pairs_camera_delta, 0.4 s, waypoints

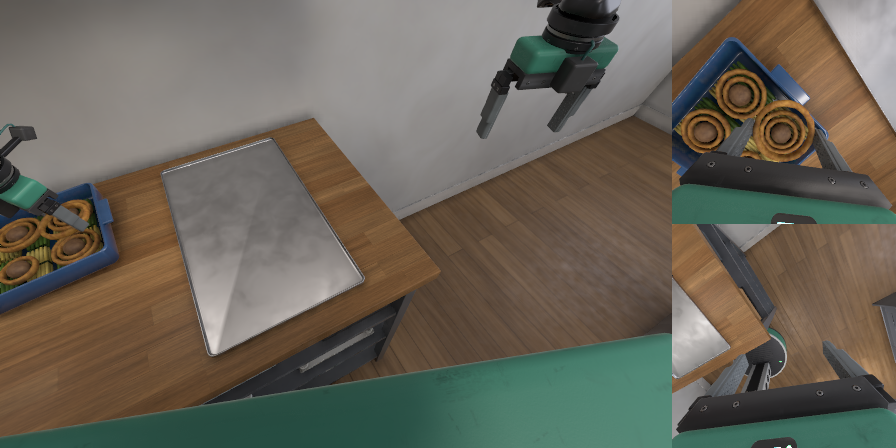R 287 -153 468, 0 61 80, 99 -11 9, 110. L -554 -12 610, 6 48 87, 93 28 -22, 86. Base. Camera 577, 0 -60 -80

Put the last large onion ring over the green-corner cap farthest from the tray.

L: position x=-73 y=+52 z=-34 rotation rx=+0.0 ry=-0.1 rz=+0.1 grip=-1
